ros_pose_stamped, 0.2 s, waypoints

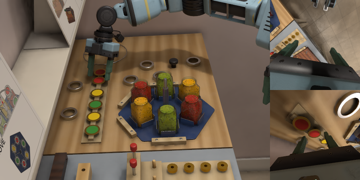R 445 -737 41, 40 14 -91, -35 94 -1, 61. L 431 -32 252, 0 0 -100, 0 100 0, 110. Base. Camera 1119 285 805, -52 -64 -57, -74 66 -6
right_pose: {position: {x: 0.4453, y: -0.7368, z: 0.0408}, orientation: {x: -0.172, y: 0.961, z: 0.035, w: 0.212}}
right_gripper: {position: 0.0606}
left_pose: {position: {x: 0.4309, y: -0.0317, z: 0.2521}, orientation: {x: -0.001, y: 1.000, z: -0.001, w: 0.001}}
left_gripper: {position: 0.1100}
base: {forward: 0.0000, left: 0.0000, turn_left: 0.000}

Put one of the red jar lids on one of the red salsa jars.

right_pose: {position: {x: 0.4453, y: -0.7368, z: 0.0268}, orientation: {x: -0.172, y: 0.961, z: 0.034, w: 0.213}}
left_pose: {position: {x: 0.4309, y: -0.0318, z: 0.2521}, orientation: {x: -0.001, y: 1.000, z: -0.001, w: 0.001}}
base: {forward: -0.0001, left: 0.0000, turn_left: 0.000}
